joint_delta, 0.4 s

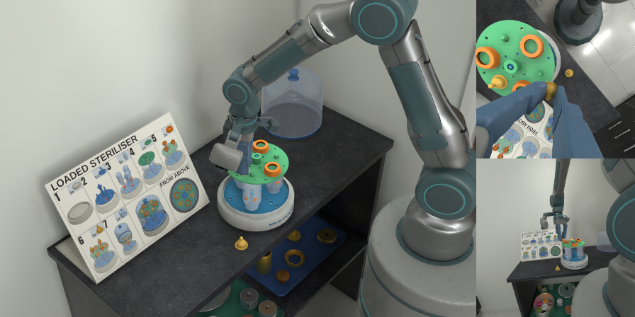R joints -13 22 114 1 43 -12, 499 107 1038, 1 1 -100, -41 91 1, 17. Torso joints 246. Base. Camera -221 1066 2101, 46 -60 -65, -80 -60 -1

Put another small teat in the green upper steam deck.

R532502521490481479497 B500500500
